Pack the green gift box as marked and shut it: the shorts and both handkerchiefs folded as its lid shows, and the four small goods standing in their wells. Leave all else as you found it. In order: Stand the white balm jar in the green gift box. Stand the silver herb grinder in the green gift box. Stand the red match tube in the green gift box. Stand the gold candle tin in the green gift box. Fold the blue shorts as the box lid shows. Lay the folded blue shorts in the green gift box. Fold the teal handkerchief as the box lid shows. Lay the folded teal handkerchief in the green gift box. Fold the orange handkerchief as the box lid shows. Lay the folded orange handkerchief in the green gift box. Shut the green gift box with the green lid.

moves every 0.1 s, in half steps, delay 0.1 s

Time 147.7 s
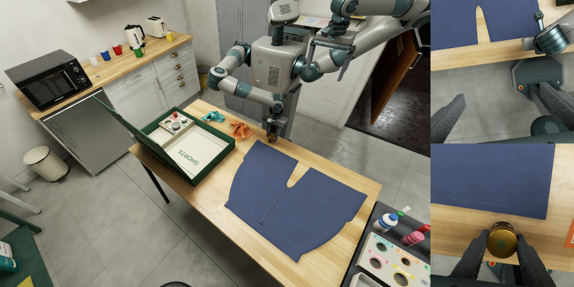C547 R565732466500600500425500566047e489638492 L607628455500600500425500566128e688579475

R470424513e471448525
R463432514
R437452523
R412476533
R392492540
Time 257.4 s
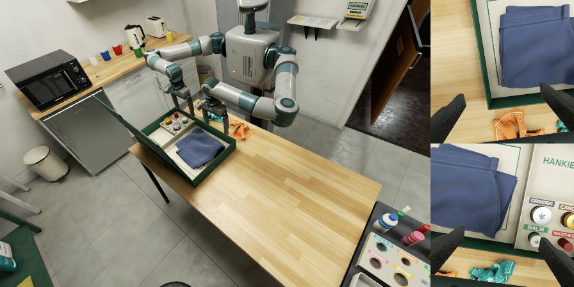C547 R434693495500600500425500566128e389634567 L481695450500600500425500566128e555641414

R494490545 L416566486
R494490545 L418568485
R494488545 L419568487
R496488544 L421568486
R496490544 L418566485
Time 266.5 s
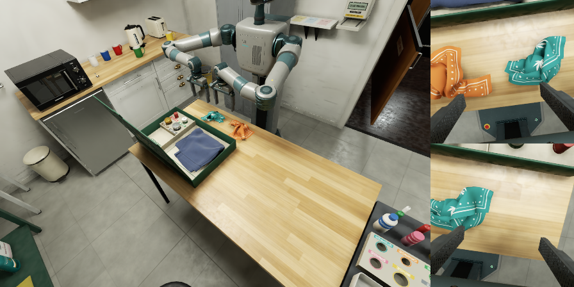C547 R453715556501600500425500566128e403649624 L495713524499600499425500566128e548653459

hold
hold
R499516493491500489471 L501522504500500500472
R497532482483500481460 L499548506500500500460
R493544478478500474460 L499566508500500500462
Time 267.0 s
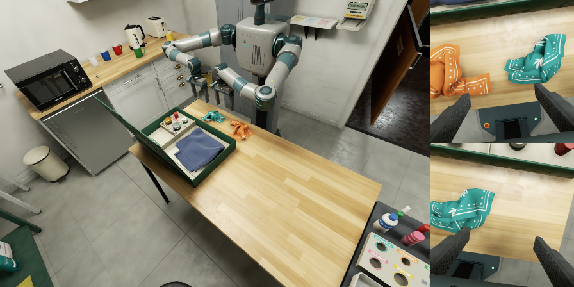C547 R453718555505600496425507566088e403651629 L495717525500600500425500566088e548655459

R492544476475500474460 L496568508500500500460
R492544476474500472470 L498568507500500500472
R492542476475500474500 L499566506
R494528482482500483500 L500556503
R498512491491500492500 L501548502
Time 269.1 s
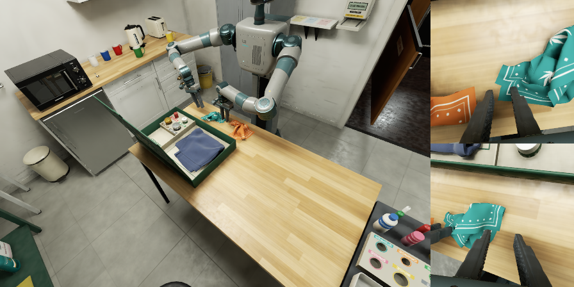C547 R451728549526594478429534562040e406658644 L493745527498600502425497566018e551674463

L491504512505500504500
L491502512503500500495
L491502512
L496502508500500500500
hold
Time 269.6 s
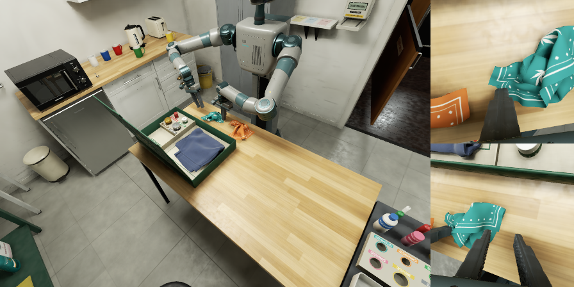C547 R451728549526594478429534562040e406658644 L491745530495600505425493566000e551675464

L501502502
hold
hold
L504494502509500508500
L506486501516500518500
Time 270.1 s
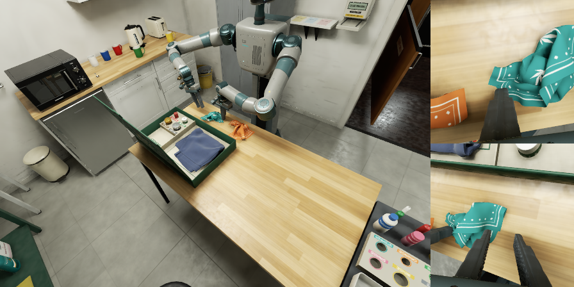C547 R450728549526594478429534562040e406658644 L490745530494600506425491566000e552675463

L508478497521500524500
L509472495522500526500
L508470497522500526500
L509474498521500524500
L504482499515500516500
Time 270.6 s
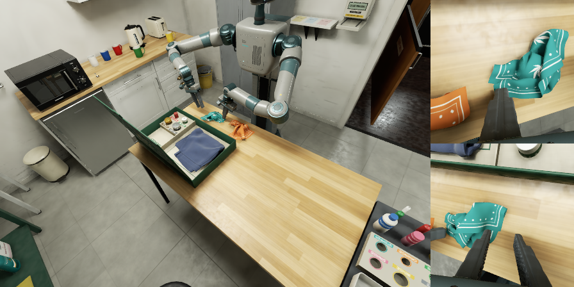C547 R451728549526594478429534562040e405658644 L492740529475594522429467563000e570678457

L504490499
hold
hold
hold
hold
hold
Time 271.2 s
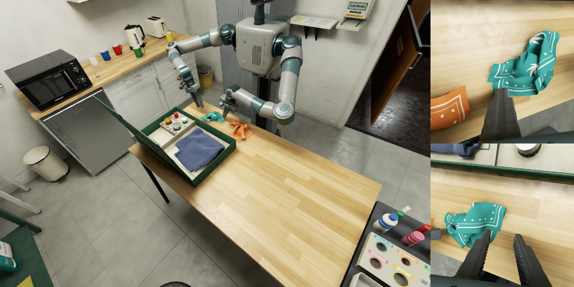C547 R451728549526594478429534562040e405658644 L492739529472593525430463561000e574678456

L503500500
L501502502
hold
hold
hold
L503494500490500490515
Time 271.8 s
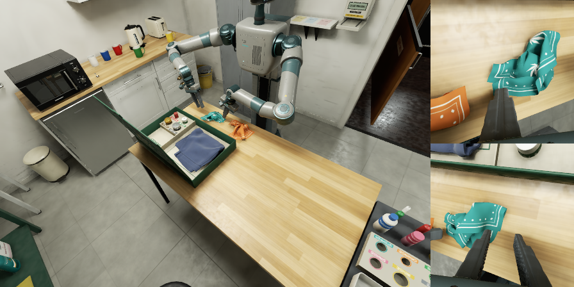C547 R451728549526594478429534562040e405658644 L492739529472593525430463561000e574678456

L503490500481500479531
L500486500475500471500
L500486500474500470518
L500486500471500469500
L503484500474500472500
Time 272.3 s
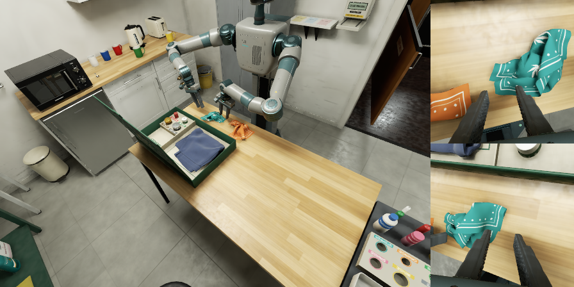C547 R450728549526594478429534562040e405658644 L492737529489599511426485565046e559673459

L503488500483500481500
L504492499490500490500
hold
hold
hold
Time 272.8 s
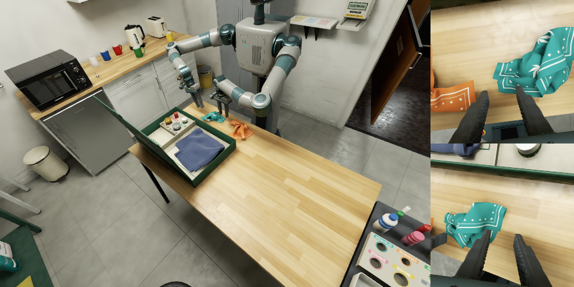C547 R451728549526594478429534562040e405658644 L492735529500600500425500566046e546667464

L502514503500500500496
L504530505500500500493
L506542505
L505542504
L505532504501500502500
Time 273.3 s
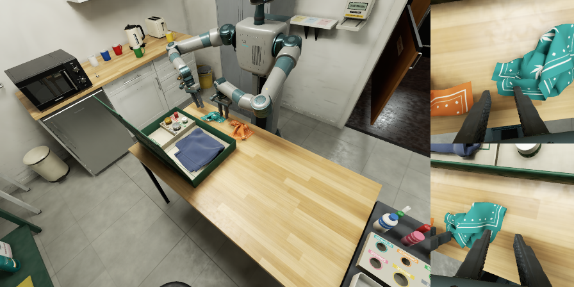C547 R450728549526594478429534562040e405658644 L492742530501600500425501566039e546671465

L503520500
L503514500
L503512500
hold
hold
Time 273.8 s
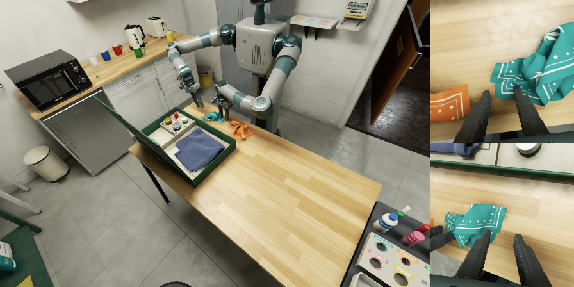C547 R451728549526594478429534562040e405658644 L492745530499600500425499566039e547673465

hold
L500506503499500498491
L496506505499500498483
L495506506
L496506508500500497490
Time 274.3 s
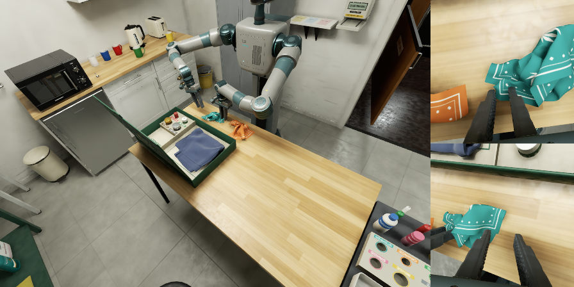C547 R451728549526594478429534562040e406658644 L491745530499600500425499566022e547673465

L495506509500500497490
L496506508499500498494
L495506509
L495506509500500500495
L496506508
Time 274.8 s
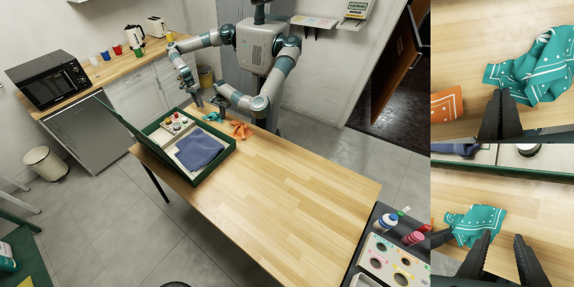C547 R451728549526594478429534562040e405658644 L489745532499600500425500566002e544673467

L498506507
hold
hold
hold
L504486499510500510500
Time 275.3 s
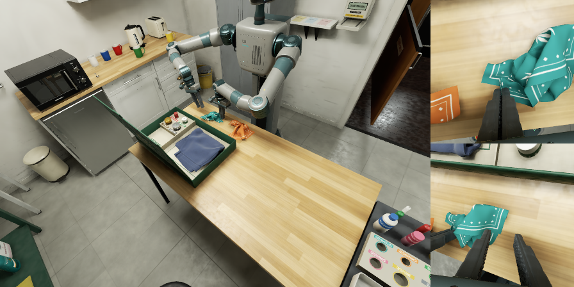C547 R451728549526594478429534562040e405658644 L489745533499600500425500566002e543673468

R503500500501500502500 L506470498522500521500
R509506495509500511500e495496461 L508466494526500528500
R515512491517500519500 L508474494524500527500
R517516487522500526500 L509486495522500526500
R516518488524500527500 L506490495521500524500
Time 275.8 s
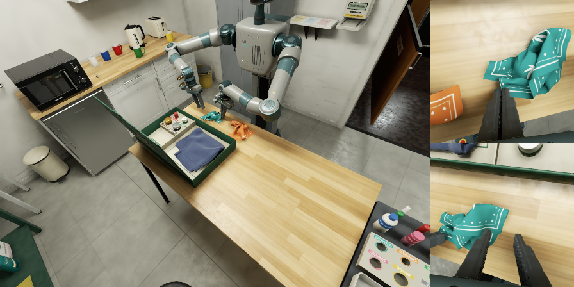C547 R452730548517598486427522564040e405658634 L490740532482597516427476564002e560676459

R516518488525500529500 L508490494521500524500
R517516489524500527500 L508490494520500523500
R511508491516500521500 L508494497513500517500
hold
R501500502
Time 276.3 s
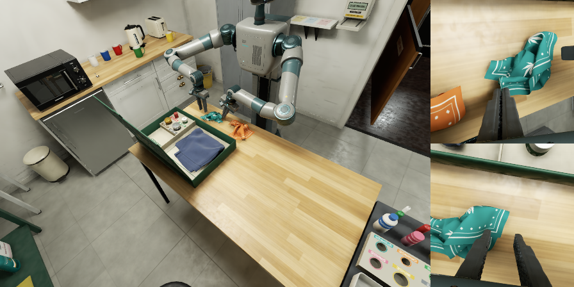C547 R455733545500600500425500566040e406659615 L491739530468591528432458560002e576679456

hold
hold
hold
hold
R514510499500500500504
